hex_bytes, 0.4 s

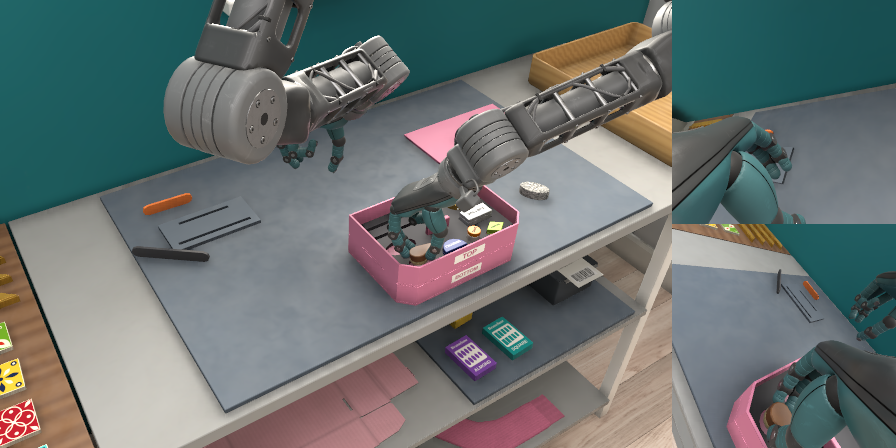R 127 711 791, 11 99 -6, -87 12 48, 21, tips 15 28 124, 24 64 125, 6 64 125, -10 42 56. L -34 673 970, 0 100 0, 95 0 -31, 47, tips 15 -15 124, 24 -78 125, 6 -78 125, -10 -40 66. Base. Camera 1560, 0 64 77, 100 0 0

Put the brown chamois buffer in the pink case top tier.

80580380D800800800F0080080080080080080080080080080080080080080080080080080082B800800800800800800800800800800800800800800800
